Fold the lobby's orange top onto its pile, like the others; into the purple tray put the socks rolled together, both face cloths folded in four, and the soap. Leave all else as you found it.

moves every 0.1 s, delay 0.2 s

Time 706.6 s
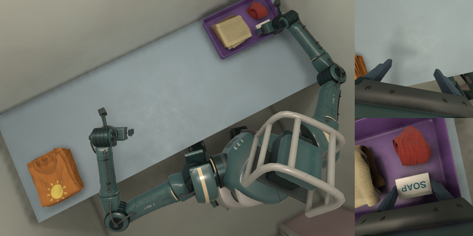C583 R613812405484594531589500545091e658757323 L439766269500598518600500503110e447742191

R500501500
hold
hold
hold
R500488500
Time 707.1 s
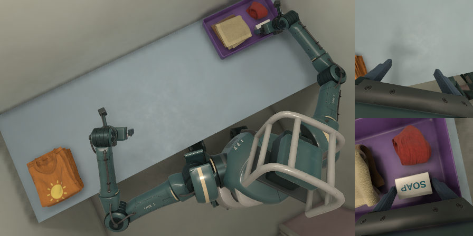C583 R613812405485594531589500545093e658757323 L439766269500598518600500503110e447742191

R501475500
R502462499500500499500
R501455496
R498452491
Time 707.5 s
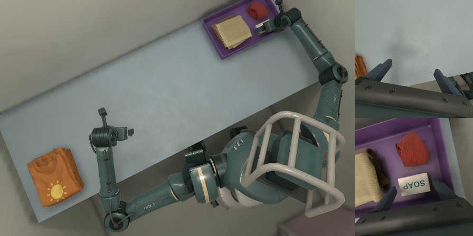C583 R614803405485594531589500545093e659753324 L439766269500598517600500503110e447742191

R495453485
R493456479
R492460476499500500500e508485499
R492466473498500499500e507485499
